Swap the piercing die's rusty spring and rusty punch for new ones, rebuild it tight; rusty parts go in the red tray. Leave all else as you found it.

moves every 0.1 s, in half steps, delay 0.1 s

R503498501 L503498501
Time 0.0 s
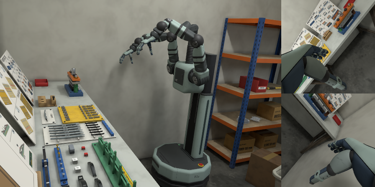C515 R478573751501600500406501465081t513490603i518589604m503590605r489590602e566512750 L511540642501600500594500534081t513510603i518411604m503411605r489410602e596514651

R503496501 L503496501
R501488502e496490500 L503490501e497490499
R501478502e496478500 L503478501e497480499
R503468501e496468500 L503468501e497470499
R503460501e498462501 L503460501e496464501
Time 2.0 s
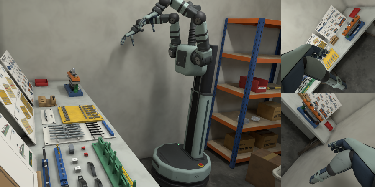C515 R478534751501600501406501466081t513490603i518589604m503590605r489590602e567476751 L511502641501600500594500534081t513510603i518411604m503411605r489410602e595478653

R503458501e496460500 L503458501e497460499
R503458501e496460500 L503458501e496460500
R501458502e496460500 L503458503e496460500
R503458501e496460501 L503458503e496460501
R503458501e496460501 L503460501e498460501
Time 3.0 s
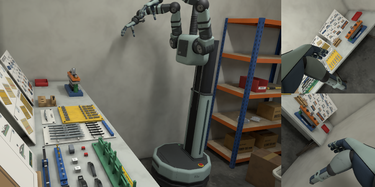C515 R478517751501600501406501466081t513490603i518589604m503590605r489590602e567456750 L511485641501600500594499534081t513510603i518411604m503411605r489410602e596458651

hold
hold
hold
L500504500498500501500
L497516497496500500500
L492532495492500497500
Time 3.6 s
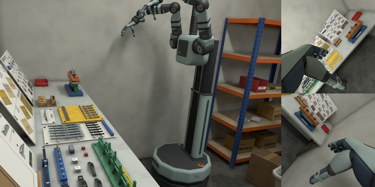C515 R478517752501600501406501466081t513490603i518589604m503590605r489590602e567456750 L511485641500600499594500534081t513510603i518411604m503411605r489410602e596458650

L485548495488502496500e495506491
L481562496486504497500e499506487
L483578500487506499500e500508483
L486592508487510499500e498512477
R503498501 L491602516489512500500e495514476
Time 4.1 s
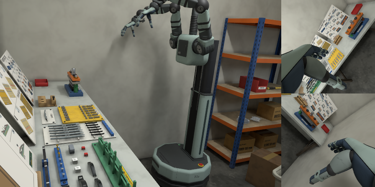C515 R478517751501600500406501466081t513490603i518589604m503590605r489590602e567456750 L507500640503599489595501532081t513510603i518411604m503411605r489410602e596460648

L497610527496514501500e497514475
L508612538503514501500e498514477
L520610546507514502500e498514477
L529604553511514502500e498514477
L537594557513514501500e497514480
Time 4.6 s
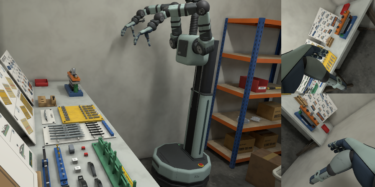C515 R478517751501600501406501466081t513490603i518589604m503590605r489590602e567456750 L508532649501599487598502518081t513510603i518411604m503411605r489410602e596464640

L540578553515510501500e497512482
L537560546515508501500e499510485
L531542537513506499500
L522526524508502499500
L511510511
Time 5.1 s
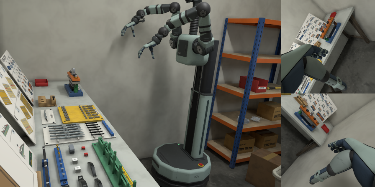C515 R478517751501600501406501466081t513490603i518589604m503590605r489590602e567456750 L517550661500600499599500511081t513510603i518411604m503411605r489410602e596466637

hold
L503498501
hold
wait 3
L503496503
hold
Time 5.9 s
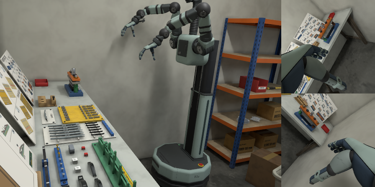C515 R478517751501600501406501466081t513490603i518589604m503590605r489590602e567456750 L517551662500600500599500511081t513510603i518411604m503411605r489410602e596466637

hold
hold
R501502502
R498512501497500499500e492500507
R493526498e486496520
R490542495495502498500e480494531
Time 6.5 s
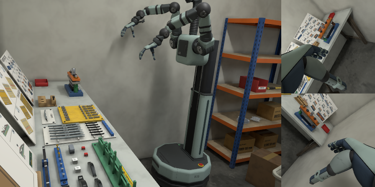C515 R477520751502600500406501466081t513490603i518589604m503590605r489590602e565456752 L517550662500600500599500511081t513510603i518411604m503411605r489410602e596466637

R488556492492502497500e475492542
R492566486494500496500e470494550
R499568481497500497500e468496557
R508566476497498499500e469498563
R519560471500496500500e468500566
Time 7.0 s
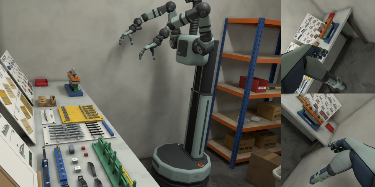C515 R475536747505600495406503466081t513490603i518589604m503590605r489590602e560454763 L517550662500600500599500511081t513510603i518411604m503411605r489410602e596466637

R525548469503494501500e469504565
R527532470503492503500e473508564
R529520474506490504500e475512559
R527510481507490506500e479512551
R523502487504492505500e484510541
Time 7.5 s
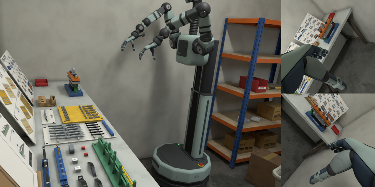C515 R482546739503600498409502459081t513490603i518589604m503590605r489590602e552456783 L517550662500600500599500511081t513510603i518411604m503411605r489410602e596466637

R518498491504494505500e487508528
R510496494e491506516
hold
hold
hold
hold
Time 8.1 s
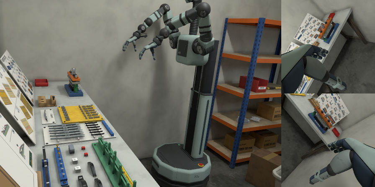C515 R484546737501600500410501456081t513490603i518589604m503590605r489590602e551457788 L517550662500600500599500511081t513510603i518411604m503411605r489410602e596466637

hold
R505498502
hold
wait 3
Lr500504501
Li501500500m501500500r500524499
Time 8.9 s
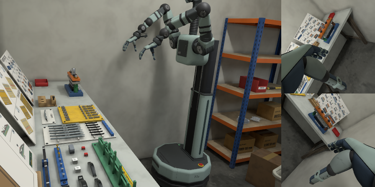C515 R484545737501600500410501456081t513490603i518589604m503590605r489590602e551457788 L517550662500600500599500511081t513510603i518411604m503411605r489411602e596466637

Li502500500r501551481
R503498501 Lm502500500r502550460
Lr503529457
hold
Lr500499490
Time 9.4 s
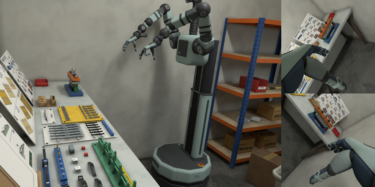C515 R484545737501600500410501456081t513490603i518589604m503590605r489590602e551457788 L517550662500600500599500511081t513510603i520411604m505411605r491467559e596466637

Lr500499496
hold
Rr500496501
Ri501500500m501500500r500476499
Ri502500500r501449481
Rm502500500r502451459
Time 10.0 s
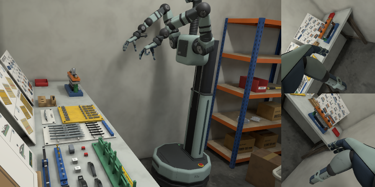C515 R484545737501600500410501456081t513490603i518589604m504590605r489582603e551457788 L517550662500600500599500511081t513511603i520411604m505411605r491466556e596466637

Rr503472459
Rr502493473
hold
Rr500500495
B501500500
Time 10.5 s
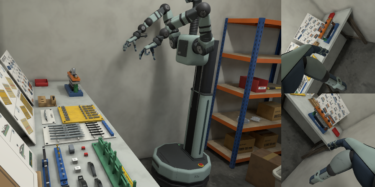C515 R484545737501600500410501456081t513489603i520589604m505590605r492534558e551457788 L517550662500600500599500511081t513511603i520411604m505411605r491466556e596466637

B504500500
B510500501
B516499501
B522499502
B527499502
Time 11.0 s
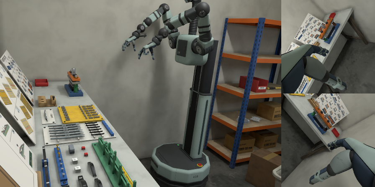C515 R481545736500600500410500456081t513489603i520589604m505590605r491534556e547457786 L515550661500600500599500511081t513511603i520411604m505411605r491466556e592466636

L500500500 B533499502
B537498503
B541498504
B545499504
B549499503
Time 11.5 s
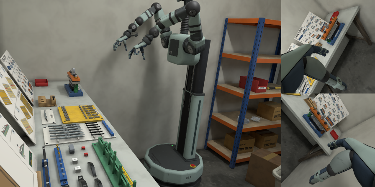C515 R463545729501600500411501455081t513489603i520589604m505590605r491534556e529457780 L497550654500600500599500512081t513511603i520411604m505411605r491466556e576466630

B552498504
B555498504
B556498504
B557498504
B558498505
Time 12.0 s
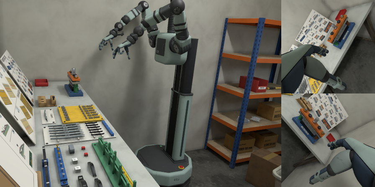C515 R436546718501600500411501454081t513489603i520589604m505590605r491534556e501457770 L471550643500600500599500514081t513511603i520411604m505411605r491466556e550466620

B558498505
B557498504
B556498504
B554498504
B551498504
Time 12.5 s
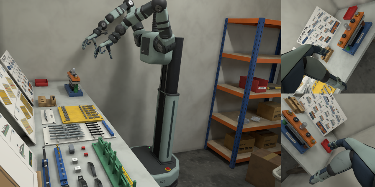C515 R407546705501600500412501452081t513489603i520589604m505590605r491534556e471457758 L443550631500600500599500515081t513511603i520411604m505411605r491466556e523466609

B548498504
B545498504
B541498503
B536499502
B531499502
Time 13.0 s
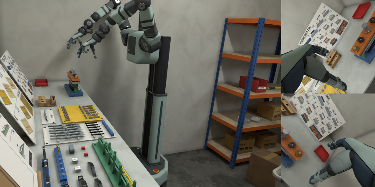C515 R383546694501600500413501451081t513489603i520589604m505590605r491534556e447457748 L420550620500600500599500517081t513511603i520411604m505411605r491466556e500466600

B526499502
B521499502
B515500501
B509500501
hold
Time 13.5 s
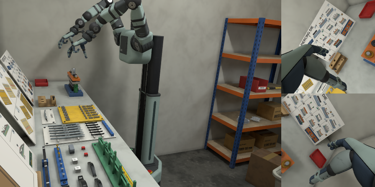C515 R370546688501600500413501451081t513489603i520589604m505590605r491534555e434457743 L408550615500600500598500517081t513511603i520411604m505411605r491466556e489466595

hold
hold
hold
hold
L499502503500504500500i500502501
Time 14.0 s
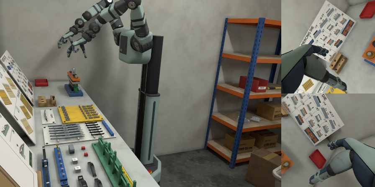C515 R370545688500600500413500450081t513489603i520589604m505590605r491534556e433457743 L408550615500600500598500517081t513511603i520411604m505411605r491466556e488466595

L496506517500526500500t500496501i500506501m500504500
L493512531500552500500t500493501i500510501m500507500
L488518541500572500500t500490501i500511500m500510500
L484522547501582502500t500490500i500510500m500511500
L482524548501584502500t500489500i500510500m500511500
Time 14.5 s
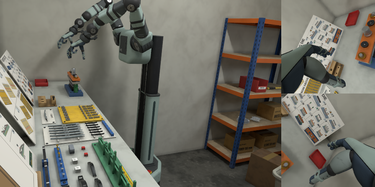C515 R370545688500600500413501450081t513489603i520589604m505590605r491534556e433457743 L406553620501600500599499483072t513504604i520421606m505417605r491466556e486470590

L483524550501584502500t500489500i500510500m500511500
L481522552498586501500t500494500i500504500m500510500
L483522551498586501500t500495500i500504500m500505500
L483522551501586502500t500496500m500504500
L483522551501584502500t500495500i500503500
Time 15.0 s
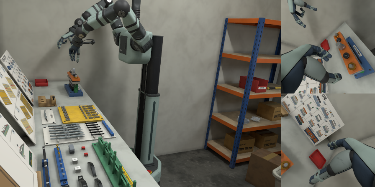C515 R370545688501600500413501450081t513489603i520589604m505590605r491534556e433457743 L401560634500600499557499418046t513491604i520433605m505433605r491466556e472478591

R503498501 L485524549500584500500t501478496i499511498m500511497r500500498
L485524549500584500500t500499500i501500500m500501500r500501500
L485524551500584500500i501497500m500498500
L485524551500584500500m500495501r500500501
L485524549500584500500i500498500
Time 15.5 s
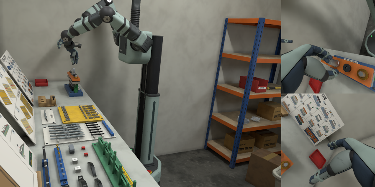C515 R370545688501600500413501450081t513489603i520589604m505590605r491534555e434457743 L396566647500600500481500402033t513483604i520437605m505437605r491467555e452487606

L486522548500580500500
L490518540498568501500
L493512531498552501500
L498506516500528500500
hold
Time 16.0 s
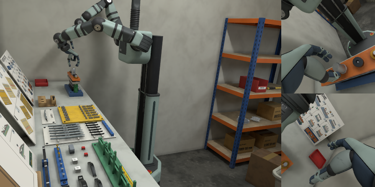C515 R370545688501600500413501450081t513489603i520589604m505590605r491534555e434457743 L391572659501600500423500436040t513487604i520435605m505435605r491466555e438502627

L505500496501500502500
L505498496
L504498499500500500500
hold
hold
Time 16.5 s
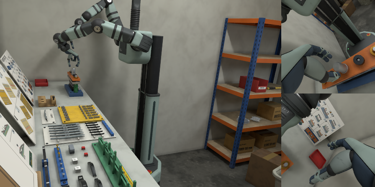C515 R370545688501600500413501450081t513489603i520589604m505590605r491534555e434457743 L391572659500600500421501439040t513487604i520435605m505435605r491466555e438503629

hold
hold
L505498496
L504500494
hold
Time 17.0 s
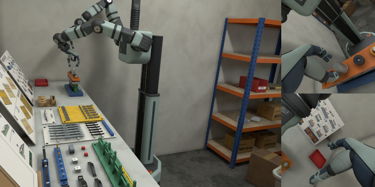C515 R370545688501600500413501450081t513489603i520589604m505590605r491534556e434457743 L391572659501600500421501439040t513487604i520435605m505435605r491466555e438503628

hold
hold
L507510502
L510522503499500503500
L509530501
L504530500
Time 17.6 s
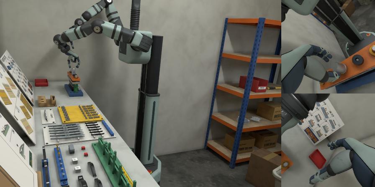C515 R370545688501600500413501450081t513489603i520589604m505590605r491534556e434457743 L392575659500600500421500439040t513487604i520435605m505435605r491466555e437503629

L504528500
L504520499
L504510499
hold
hold
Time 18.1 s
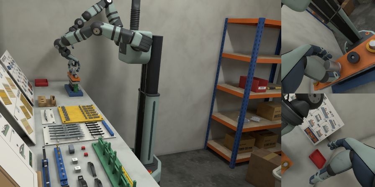C515 R370545688501600500413501450081t513489603i520589604m505590605r491534556e434457743 L392581660500600500421500439040t513487604i520435605m505435605r491466555e437506629

hold
Lt500496500i500503500m500503500
Lt500494500i500505500m500504500
Lm500504500
Lt500495500i500505500m500504500
Lt500496500i500505500m500504500
Lt500499500i500505500m500504500
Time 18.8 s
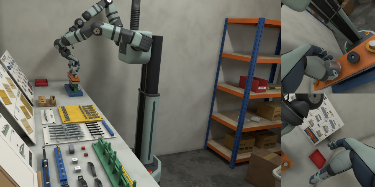C515 R370545688501600500413501450081t513489603i520589604m505590605r491534556e434457743 L392581660500600500421499439028t513481605i520441605m505440605r491466555e437506629

Lt500501500i500505500m500504500
Li500505500m500504500
Li500505500m500504500
Li500505500m500504500
Lm500504500
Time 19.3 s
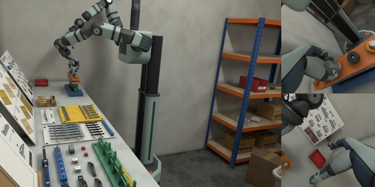C515 R370545688501600500413501450081t513489603i520589604m505590605r491534556e434457743 L392581660500600500421499439023t513482605i520447605m505446605r491466555e437506629

Lt500498500i500501500m499500500
Lt501489498i499504498m500503498r500500499
Lt501481495i498508497m500506497r500500497
Lt502478493i498511496m500509496
hold
L503498501500474500500t501479494i498512496m499510496r500500498
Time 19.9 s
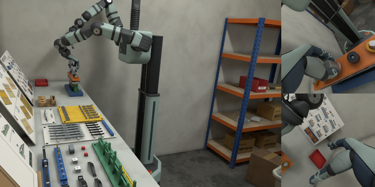C515 R370545688501600500413501450081t513489603i520589604m505590605r491534556e434457743 L392581659500600500421500439018t513479604i520449605m505447605r491466553e437506629

L503498501500430500500r500500498
L502498499503402501500r500500498
L500498500503392501500e535462414
L500498500500390500500m500510496r500500498
L499498498500390500500
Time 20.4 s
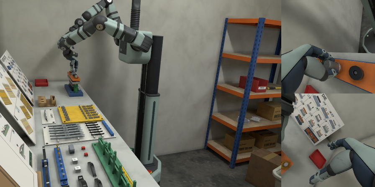C515 R370545688501600500413501450081t513489603i520589604m505590605r491534555e434457743 L392581660500600500484500401017t511479604i520450605m505448605r491466550e442498615

L497498499501390502500
L499498498501390502500t505480494r500499498e529482463
L499498496501390502500
L499498496500390500500
L501498497500390500500
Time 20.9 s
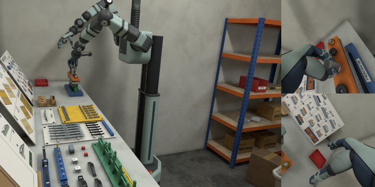C515 R370545688501600500413501450081t513489603i520589604m505590605r491534556e434457743 L391581660500600500576500435017t512478604i521449606m505447605r491465548e451491603

L503500497500392500500i497513495r500499499
L503500497500394500500
L505500496500394500500e468502607
L505500496498394501500
L505500496500392500500
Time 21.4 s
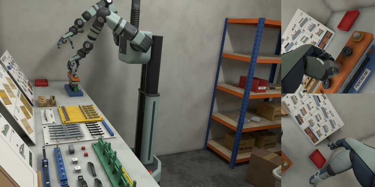C515 R370545688501600500413501450081t513489603i520589604m505590605r491534556e434457743 L391581659500600500596500528018t513478604i520449606m505447605r491464547e446486623

L507500497500406500500
L507500497500446500500
hold
hold
hold
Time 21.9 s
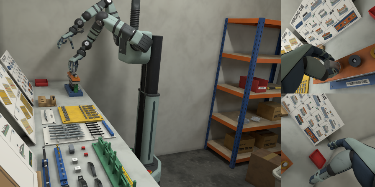C515 R370545688501600500413501450081t513489603i520589604m505590605r491534556e434457742 L391581659499600500568500573018t514479605i520449606m505448605r491464547e442491641

L504498499500500500500
L504498499
Lt501480493
hold
Lt500485496i498509497m500507497
L506500500499502498500t500496499i500503499m500502499
L506500500499506498500t501500500i500499500m500499500
L506500500499514498500t500501500
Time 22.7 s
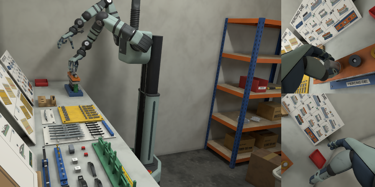C515 R370545688501600500413501450081t513489603i520589604m505590605r491534556e434457743 L391581659499600500569501573020t514479604i521447606m505447605r491464547e442491641

L504500500500528500500t500501500i499500500
L503500501500560500500i499500500m500499500
L503500501499592498500t500503500i500498500m500497500
L503500501500606500500t499504500i500493499m500493500r500501503
L503498501500608500500t499503500i500492499r500501504e527498380
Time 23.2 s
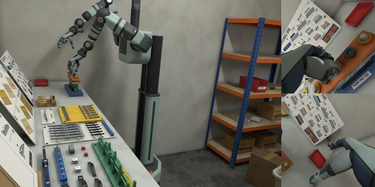C515 R370545688501600500413501450081t513489603i520589604m505590605r491534556e434457743 L391581659500600499596500528025t514481605i520444606m505444605r491464547e444487631

L503498501500606500500t499500500i500495499m500497500r500501504
L502498499500608500500t499498500i500499500r500501505
L503498501503608501500r500501504
L503498501503608501500i500501500r500501504
L503498501500608500500r500500502
